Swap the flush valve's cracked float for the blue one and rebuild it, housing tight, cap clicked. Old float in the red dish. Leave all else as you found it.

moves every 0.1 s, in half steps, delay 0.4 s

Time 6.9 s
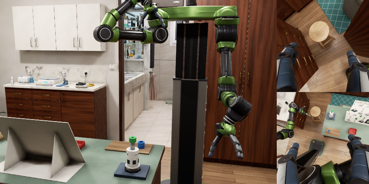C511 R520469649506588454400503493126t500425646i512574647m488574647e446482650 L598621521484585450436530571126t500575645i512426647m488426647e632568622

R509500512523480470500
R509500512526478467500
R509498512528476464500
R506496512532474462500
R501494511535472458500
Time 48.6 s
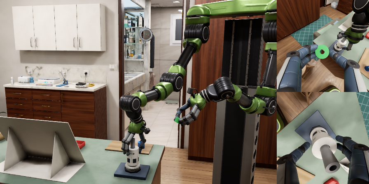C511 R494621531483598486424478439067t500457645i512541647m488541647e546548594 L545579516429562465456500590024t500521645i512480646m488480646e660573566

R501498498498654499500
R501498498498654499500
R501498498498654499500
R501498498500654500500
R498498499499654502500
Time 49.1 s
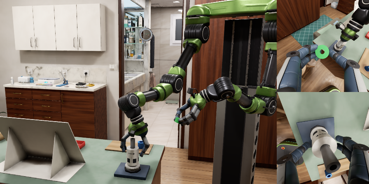C511 R494621531480598508408478534067t500457645i512541647m488541647e547551597 L545579516429562465456500590024t500521645i512480646m488480646e660573566

R498498499499650502500
R498498499498630503500
R501498498496602502500
R501496498499564502500
hold
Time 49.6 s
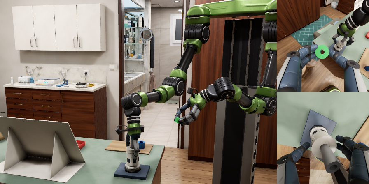C511 R494621531496598522482478596067t500457645i512541647m488541647e550555601 L545579516429562465456500590024t500521645i512480646m488480646e660573566

hold
R502498501500504500500
hold
hold
R503498502500498500500t500505500i500496500m500496500
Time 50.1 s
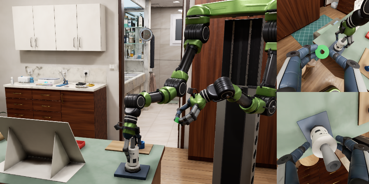C511 R493621531509598519544479587067t500457645i512541647m488541647e552557602 L545579516429562465456500590024t500521645i512480646m488480646e660573566

R503498502500494500500i500495500m500495500
Rt500505500i500495500m500495500
Rt500505500i500495500m500495500
Rt500505500i500495500m500495500
R502500501500494500500t500505500i500495500m500495500
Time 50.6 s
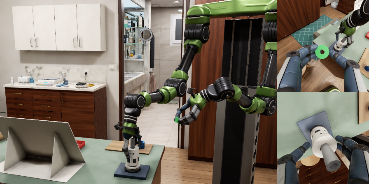C511 R493621531510598519545479587064t500459645i512540647m488540647e552557602 L545579516429562465456500590024t500521645i512480646m488480646e660573566

R504498501500472500500t500500501i500499500m500499500
R504498501500446500500t500511499i500492499m500492499
R504498501500420500500t500523494i500483496m500483496
R504498501500402500500t500532489i500476494m500476494
R506498502498392499500
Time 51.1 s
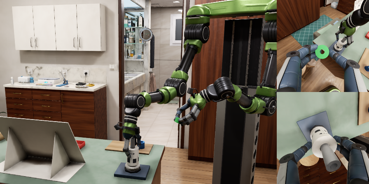C511 R493621531509598519542479588054t500463645i512535647m488535647e552557602 L545579516429562465456500590024t500521645i512480646m488480646e660573566

R506496502498390499500t500531490i500475494m500475494
R506496502498388499500t500530490i500475493
R505496504498390499500
R505496504498400499500m500475493
R503496502500416500500
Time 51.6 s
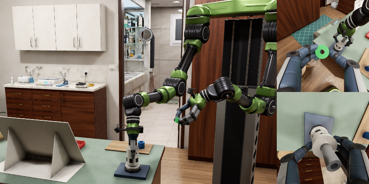C511 R494621531497598521489479597050t500466645i512534646m488533646e551556601 L545579516429562465456500590024t500521645i512480646m488480646e660573566

R504494501500442500500
R504490501
hold
R502492501
hold
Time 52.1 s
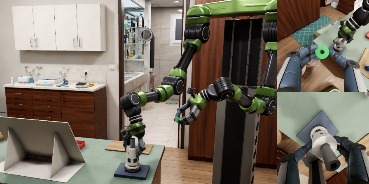C511 R494621531485598515431479569050t500466645i512534646m488533646e548554600 L545579516429562465456500590024t500521645i512480646m488480646e660573566

hold
hold
R502470501
R502440501
R502412501
R503400502
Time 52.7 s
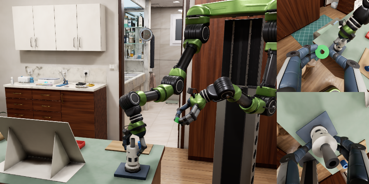C511 R494620531484598514425479563050t500466645i512534646m488533646e548553599 L545579516429562465456500590024t500521645i512480646m488480646e660573566

R503394502
R502392501
R502392501
R499394504
R485400523500506500500
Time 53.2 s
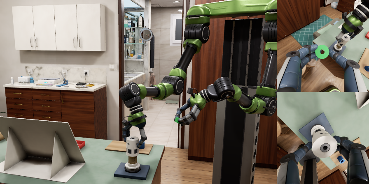C511 R494608531484598513425479563050t500466645i512534646m488533646e548554599 L545579516429562465456500590024t500521645i512480646m488480646e660573566

R466418547500514500500
R450474568500524500500
R442536579501530498500
R442588582501532498500
R443614577501532498500
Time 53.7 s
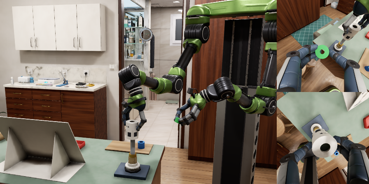C511 R493588532484598513426479564050t500466645i512534646m488533646e546552598 L545579516429562465456500590024t500521645i512480646m488480646e660573566

R447626573502532501500
R451630571502532501500
R453632567500530503500
R456630564499528502500
R463622555499524502500
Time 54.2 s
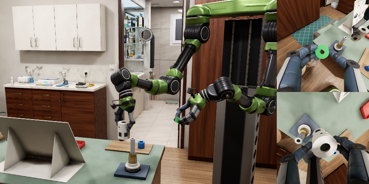C511 R482597547488598516439480577050t500466645i512534646m488533646e544554605 L545579516429562465456500590024t500521645i512480646m488480646e660573566

R473608542499518502500
R485586526
R495562514
R501536506
hold
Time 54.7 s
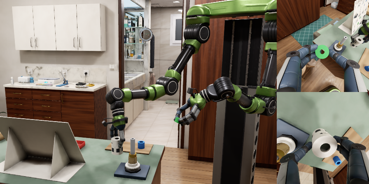C511 R473623559491598519455479587050t500466645i512534646m488533646e542556612 L545579516429562465456500590024t500521645i512480646m488480646e660573566

hold
hold
hold
Rt500516497i500487498m500487498
R502496501t500499500i500499500m500499500
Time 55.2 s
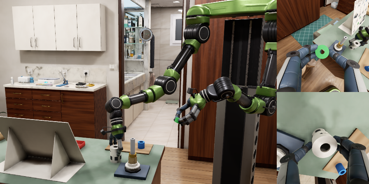C511 R471633562491598519458479588050t500466645i512534646m488533646e540555613 L545579516429562465456500590024t500521645i512480646m488480646e660573566

Rt500499500i500501500m500501500
Rt500498500i500503500m500503500
R503494500t500498500i500504500m500504500
R503484500t500493500i500508500m500508500
R503456500t500492500
R506422499t500494500i500505500
R514394485498500499500
R526378470495498496500
R541376451491496495500
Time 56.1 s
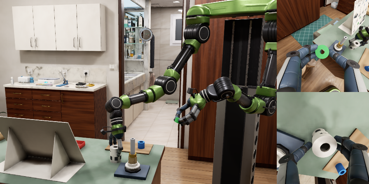C511 R471633562491598519458479588060t500461645i512538647m488538647e540555613 L545579516429562465456500590024t500521645i512480646m488480646e660573566

R550380438488494493500
R560390425486494492500
R567406416485492491500t500500501
R576438405485492491500
R581472398485492491500
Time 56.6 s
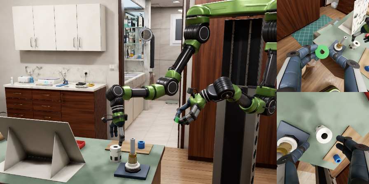C511 R474614558492598516457482588070t500456645i512543647m488543647e543557613 L545579516429562465456500590024t500521645i512480646m488480646e660573566

R575498406488494493500
R561510424489496494500
R541510451
hold
hold
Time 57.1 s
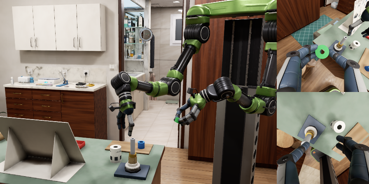C511 R486599541497600506452493587070t500456646i512543647m488543647e545557608 L545579516429562465456500590024t500521645i512480646m488480646e660573566

hold
hold
R503522502t500504500i500496500m500496500
R503546502t500511500i500489500m500489500
R502568504t500507499i500494500m500494500
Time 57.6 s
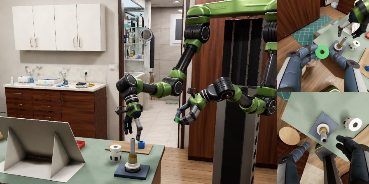C511 R494600530499600502450498587070t500456646i512543647m488543647e548556605 L545579516429562465456500590024t500521645i512480646m488480646e660573566

R500576503t500502500i500498500m500498500
R500580503t500503500i500498500m500498500
R502580504t500514497i500489498m500489498
R502572504t500503500i500497500m500497500
R502562504t500507498i500494499m500494499
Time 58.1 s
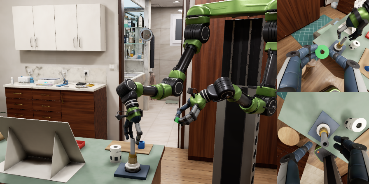C511 R494607531499600502450498587055t500464646i512536647m488536647e548557605 L545579516429562465456500590024t500521645i512480646m488480646e660573566

R503542502t500496501i500502501m500502501
R502522501t500497501
hold
R502500501
hold
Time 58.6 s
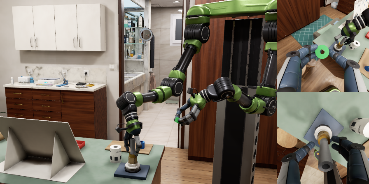C511 R494622531499600502450498587043t500470644i512531646m488530646e548557605 L545579516429562465456500590024t500521645i512480646m488480646e660573566

hold
R502500501t500505500i500495500m500495500 Li500523491m500525489
hold
Rt500505500i500495500m500495500
Rt500506500i500495500m500495500
Rt500506500i500495500m500495500
Rt500506500i500495500m500495500
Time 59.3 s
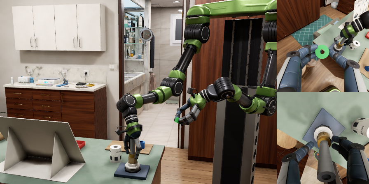C511 R494624531499600502450498587044t500469646i512530647m488530647e548557605 L545579516429562465456500590024t500521645i512480646m488480646e660573566

Rt500506500i500495500m500495500
Rt500501500i500495500m500499500
Rt500506498i500496499m500495499
Rt500517493i500487496m500486496
Rt500527487i500481492m500479492
Rt500521491i500484494m500483494
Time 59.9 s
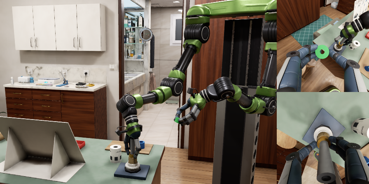C511 R494624531499600502450498587029t500477646i512523647m488523647e548556605 L545579516429562465456500590024t500521645i512480646m488480646e660573566

R503496502i500484494m500482493
R503488502t500519493
R503464502
R503436500
R503414500
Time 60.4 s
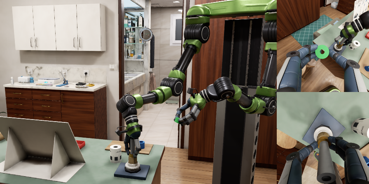C511 R494624531499600502450498587025t500480644i512521646m488523647e548556605 L545579516429562465456500590024t500521645i512480646m488480646e660573566

R503400500t500521492i500483494m500481493
R502394501t500524490i500481493m500478492
R505396506t500526488i500479492m500476491
R519418527500502500500t500527487i500478491m500475490
R537450554500504500500
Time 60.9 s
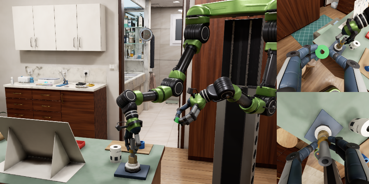C511 R494617531499600502450498587025t500479644i512521646m488522647e548557606 L545579516429562465456500590024t500521645i512480646m488480646e660573566

R553498579500506500500
R562538590500508500500
R562574590501508498500
R557600584501510498500
R549616573501508498500
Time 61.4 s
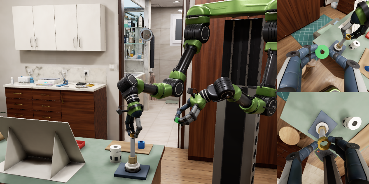C511 R496600534499600501451498587025t500480644i512521646m488522647e550559607 L545579516429562465456500590024t500521645i512480646m488480646e660573566

R546626565500508500500
R542630560500508500500
R539630555500508500500
R530616546502508501500
R523600533
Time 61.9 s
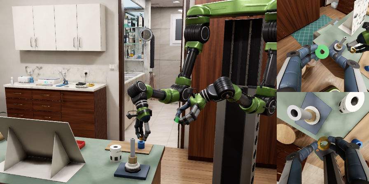C511 R507613550499600501456498590025t500480644i512521646m488522647e563569622 L545578516429562465456500590024t500521645i512480646m488480646e660573566

R513578520
R507558510
R504536505
hold
hold
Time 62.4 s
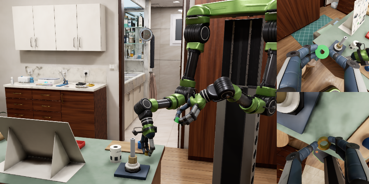C511 R513637560500600502460498592025t500480644i512521646m488522647e572573630 L545578516429562465456500590024t500521645i512480646m488480646e659573566

hold
hold
Rt500514495i500488496m500487496
R503496500t500499500i500499500m500499500
Rt500499500i500501500m500501500
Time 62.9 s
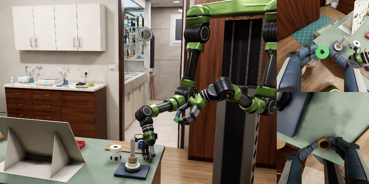C511 R514645561499600502461498592025t500480644i512521646m488522647e573573631 L545579516429562465456500590024t500521645i512480646m488480646e659573566

Rt500498500i500503500m500503500
R502494501t500498500i500504500m500504500
R502486501497500500500t500492500i500508500m500508500
R500460497496498505500t500488501i500510500m500509500
R498436493494496508500
R494428485488490516500
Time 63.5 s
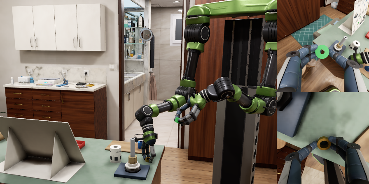C511 R514644561499600502461498592030t500477645i512523647m488525647e573573631 L545579516429562465456500590024t500521645i512480646m488480646e659573566

R490438477482484524500
R486452472477480530500
R484464468474478533500
R483468467473476535500
R483472467473476535500
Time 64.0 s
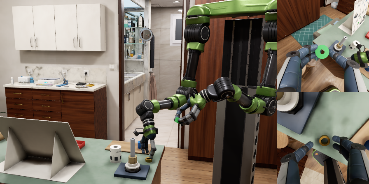C511 R513636559494600498458499591051t500465646i512533647m488534647e575574632 L545579516429562465456500590024t500521645i512480646m488480646e659573566

R483472467473476535500
R483472467473476535500
R483472467470476535500
R482472468470478535500
R482472468470478535500
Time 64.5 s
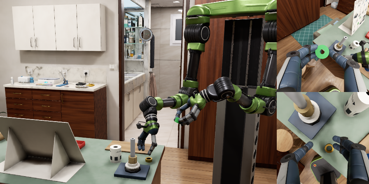C511 R509629553474594479444503583052t500465646i512534647m488534647e579575636 L545579516429562465456500590024t500521645i512480646m488480646e659573566

R482472468473478535500
R483474469474478533500
R486476472477480530500
R490482480483486522500
R496490489
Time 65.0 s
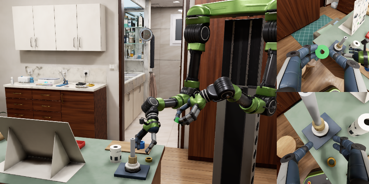C511 R505623545459580457431503573052t500465646i512534647m488534647e582575638 L545579516429562465456500590024t500521645i512480646m488480646e659573566

hold
hold
hold
hold
R491512488
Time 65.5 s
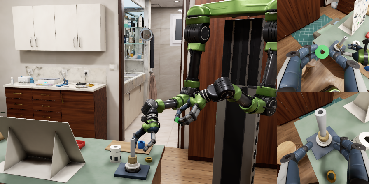C511 R502620541452567444424500565052t500465646i512534647m488534647e582575639 L545579516429562465456500590024t500521645i512480646m488480646e659573566

R481526478
R473538466
R470542464
R471540465
R475534470
R485524481
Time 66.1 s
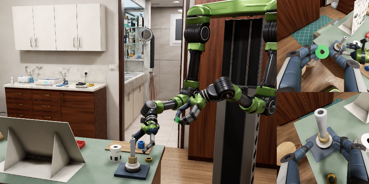C511 R500622539452567443424500565052t500465646i512534647m488534647e581575637 L545578516429562465456500590024t500521645i512480646m488480646e659573566

hold
hold
hold
hold
R500500500t500504500i500496500m500495500
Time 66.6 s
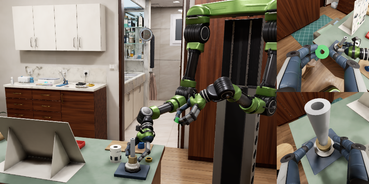C511 R495629533452567443424500565052t500465646i512534647m488534647e573573631 L545579516429562465456500590024t500521645i512480646m488480646e659573566

Rt500505500i500495500
Rt500505500m500494500
Rt500505500i500495500m500494500
R501498498t500505500i500495500m500494500
Rt500505500i500495500m500494500
Rt500505500i500495500m500498500
Rt500501500i500495500m500499499
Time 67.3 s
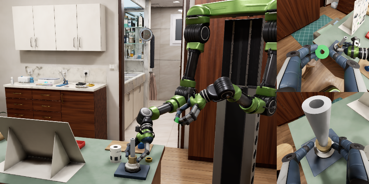C511 R495630532452567444424500565044t500469646i512530647m488530647e573573630 L545579516429562465456500590024t500521645i512480646m488480646e659573566

Rt500506498i500496499m500494498
R502498501t500517494i500488496m500484495
R502496501t500527488i500480492m500477492
R502488501t500529487i500477491m500474491
R502464501
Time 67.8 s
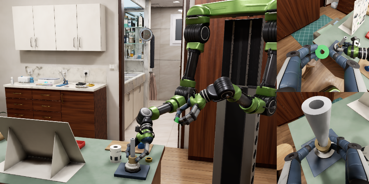C511 R495630532452567444424500565035t500474646i512525647m488527647e572573630 L545579516429562465456500590024t500521645i512480646m488480646e659573566

R502436501t500527488
R503412502
R503400502
R502392501
R500390500
